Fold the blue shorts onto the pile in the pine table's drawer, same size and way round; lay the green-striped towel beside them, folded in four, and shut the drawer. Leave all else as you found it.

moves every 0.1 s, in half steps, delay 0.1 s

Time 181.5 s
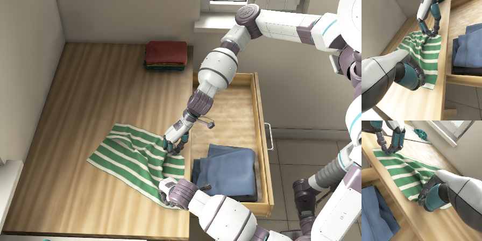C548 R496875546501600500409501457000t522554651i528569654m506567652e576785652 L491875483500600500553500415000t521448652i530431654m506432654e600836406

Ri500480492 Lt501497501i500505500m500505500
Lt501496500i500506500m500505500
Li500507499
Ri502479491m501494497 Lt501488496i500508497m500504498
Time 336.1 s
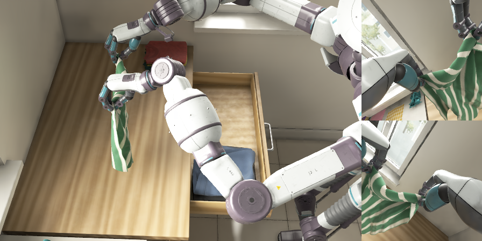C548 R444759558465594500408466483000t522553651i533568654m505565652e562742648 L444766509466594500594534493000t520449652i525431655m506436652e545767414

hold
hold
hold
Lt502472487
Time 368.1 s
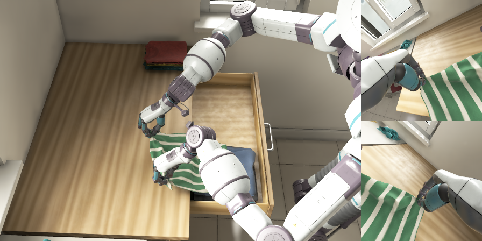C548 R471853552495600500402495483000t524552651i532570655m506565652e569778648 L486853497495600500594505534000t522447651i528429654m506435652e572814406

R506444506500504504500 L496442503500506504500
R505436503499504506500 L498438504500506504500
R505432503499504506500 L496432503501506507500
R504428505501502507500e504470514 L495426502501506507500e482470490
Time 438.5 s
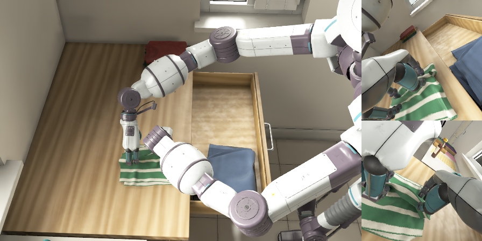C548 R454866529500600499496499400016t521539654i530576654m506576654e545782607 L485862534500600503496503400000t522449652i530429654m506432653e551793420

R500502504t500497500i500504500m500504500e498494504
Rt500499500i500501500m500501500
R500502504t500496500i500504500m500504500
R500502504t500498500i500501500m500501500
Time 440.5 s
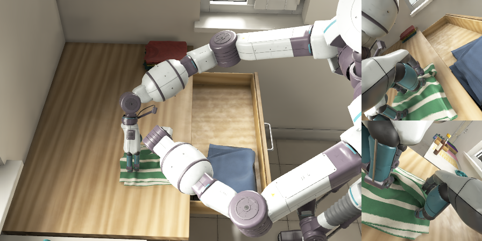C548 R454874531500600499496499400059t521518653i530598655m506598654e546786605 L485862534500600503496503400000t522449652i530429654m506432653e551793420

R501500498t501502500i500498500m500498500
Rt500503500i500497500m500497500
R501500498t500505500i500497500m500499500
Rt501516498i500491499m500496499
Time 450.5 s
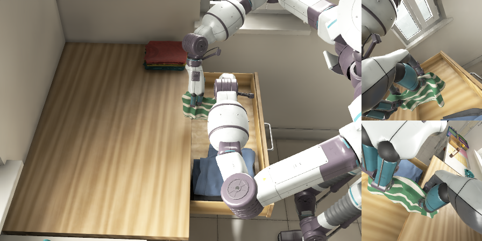C548 R519844591500599516494516402000t522551651i528572654m505571654e599756675 L551837590501598521494521402000t523449652i530429654m506432653e547797438

R535520553505500498500 L535520553504500500500
R530520553505502498500 L532520554504500500500
R528522552505502498500 L527522551504500500500
R527522551 L525524550504500500500t503473488
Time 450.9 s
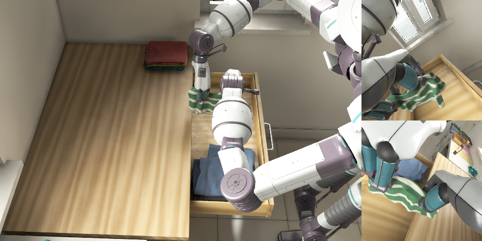C548 R526847602501598519493519402000t522551651i528572654m505571654e608755680 L557841601502597524494524403000t523449652i530429654m506432653e549803448

R523522549504500500500 L521522548506500501500
R520522547504500500500 L522522547
R519522545505500498500 L519522545504500500500
R516520541 L517520544504500500500e509514537
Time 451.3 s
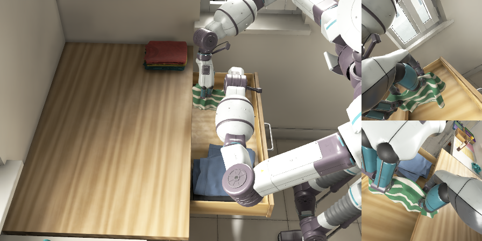C548 R530852612501598522493522403000t522551651i528572654m505571654e616755682 L562845611502596527494527404000t523449652i530429654m506432653e551809457

R515520538503500499500 L515522538e509514533
R515518536504500500500 L513518535504500500500
R515518531 L513516530
R511514526 L511512526
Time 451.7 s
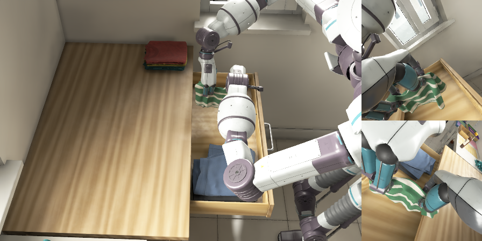C548 R534856620502597524493524403000t522551651i528572654m505571654e620755683 L565849619502596529494529405000t523449652i530429654m506432653e553812464

R505508516 L507506516
L502504505
hold
hold
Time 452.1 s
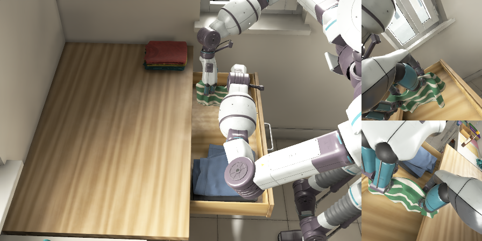C548 R535857623502597525493525403000t522551651i528572654m505571654e622755684 L566850622502595530494530405000t523449652i530429654m506432653e554814467

hold
hold
hold
hold
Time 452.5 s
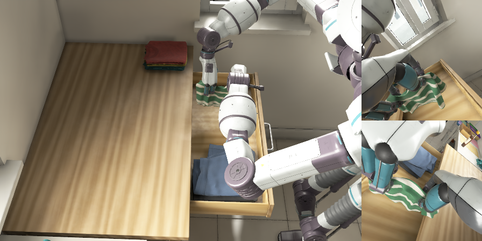C548 R535857623502597525493525403000t522551651i528572654m505571654e622755684 L566850622502595530494530405000t523449652i530429654m506432653e554814467

hold
hold
hold
hold
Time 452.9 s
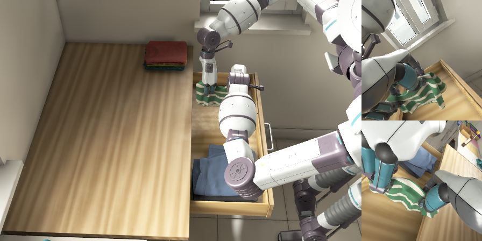C548 R535857623502597525493525403000t522551651i528572654m505571654e622755684 L566850622502595530494530405000t523449652i530429654m506432653e554814467

hold
hold
R501504507 L501506507
R501510514502500501500 L501510514
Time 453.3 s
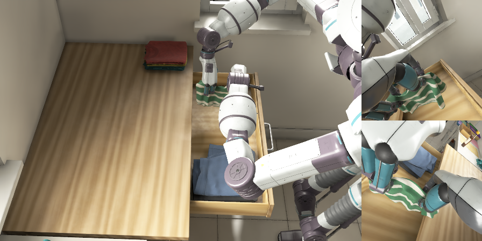C548 R535857623502597525493525403000t522551651i528572654m505571654e622755684 L566850622502595530494530405000t523449652i530429654m506432653e554814467

R501516523 L501516523503500499500
R501518528 L501518528
R500520530503500499500 L501522528
R499522531 L501522530502500501500
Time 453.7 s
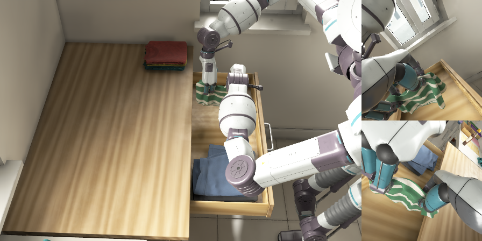C548 R535860627502597525493526404000t522551651i528572654m505571654e623755684 L566854626502595531494531405000t523449652i530429654m506432653e556815470

R500526532503500499500 L502526533
R500528534 L502528533504500500500
R500528532503500499500e494498499 L502528533
R500530532504500500500 L500528532
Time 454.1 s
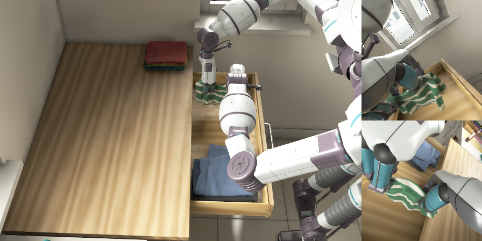C548 R535866634502596527493527404000t522551651i528572654m505571654e623756684 L566859633502595532493533406000t523449652i530429654m506432653e558817476

R500528530 L500530530503500499500
R500530530 L501530528
R499528527502500501500 L503530524
R499526522 L502526522502500501500
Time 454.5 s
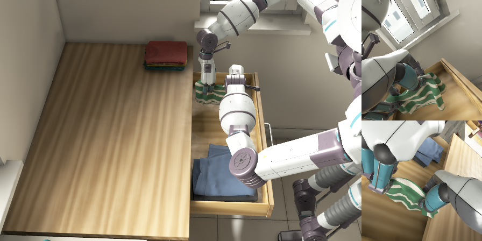C548 R535872640502596529493529404000t522551651i528572654m505571654e622756684 L567865639503594534494534406000t523449652i530429654m506432653e560819482

R499520518 L501522519
R499518513503500499500 L499518513502500501500
R500514504 L500514504
R501514494 L500512496e501500494
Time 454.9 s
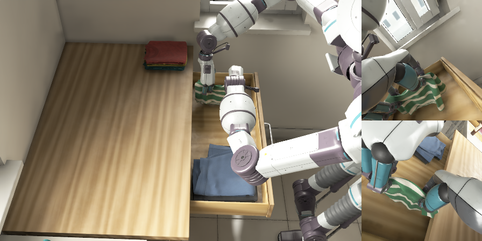C548 R534876644502595530493530405000t522551651i528572654m505571654e621758684 L567869643502594534493534406000t523449652i530429654m506432653e562821486

R501512487499500502500 L501512487e500500488
R500512484 L500512484e499502486
R500514484 L501516482
R501516482 L501516482
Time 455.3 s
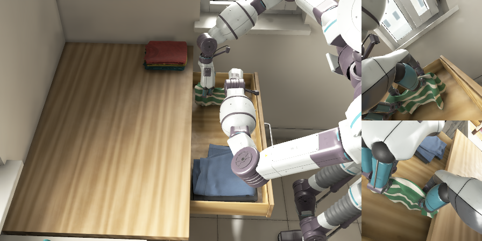C548 R534879641502595530493530405000t522551651i528572654m505571654e620758683 L567872640502594535493535406000t523449652i530429654m506432653e562821484

R499516481498500499500 L499516481498500499500
R500516479 L500516479
R499514477 L500514475
R500512475499500502500 L499514472
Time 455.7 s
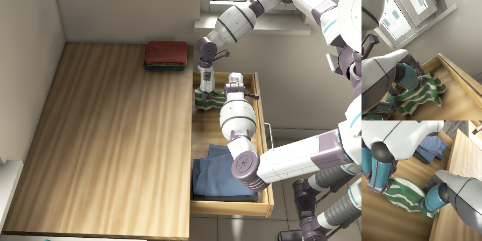C548 R534882637502596529493529405000t522551651i528572654m505571654e617760682 L567875636503594534493534406000t523449652i530429654m506432653e563822480

R499510477 L498510471
R500510479497500501500 L499510470497500501500
R499510477 L500512468
R499508477 L500510468
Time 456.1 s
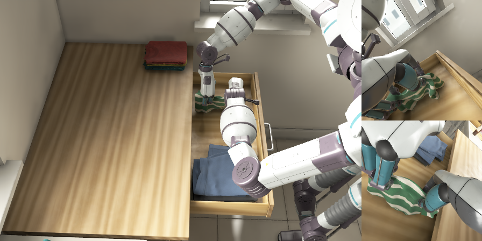C548 R534884633502596528493528404000t522551651i528572654m505571654e616762681 L567877630502594533493533406000t523449652i530429654m506432653e563823475

R500508475 L499510465498500499500
R500508475498500499500 L499510465
R498510474 L500512466
R497512476497500501500 L498516467497500501500
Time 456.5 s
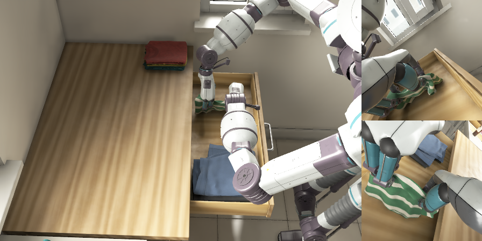C548 R534886627502596527493527404000t522551651i528572654m505571654e614763680 L567879623502595532493532406000t523449652i530429654m506432653e563824469

R499512477 L500516468
R499512477e485502494 L500518468
R499512477 L500520468498500499500
R500514475497500501500 L500520470
